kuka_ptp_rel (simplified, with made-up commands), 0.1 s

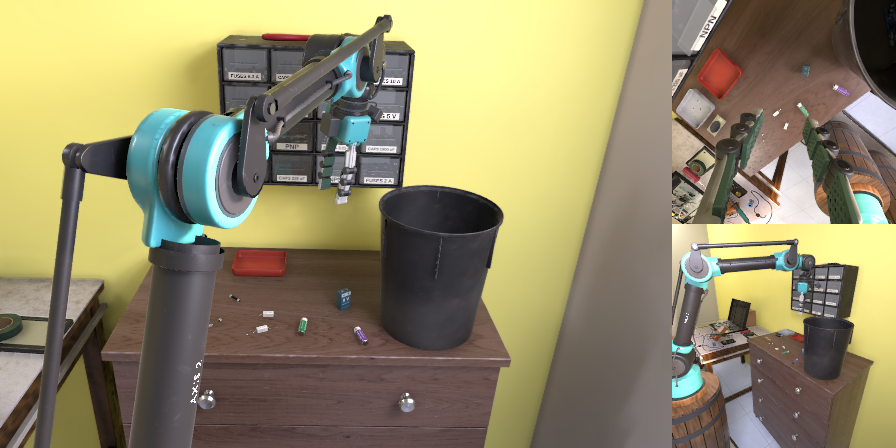R joints 29 21 83 10 87 35, 809 -326 293, 12 13 -98, -89 -42 -16, 49. Camera -183 -174 680, 90 -14 -42, -14 -99 4

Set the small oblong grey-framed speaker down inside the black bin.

PTP_REL {A1 -1.61, A2 -0.80, A3 2.25, A4 0.33, A5 -0.97, A6 3.35}
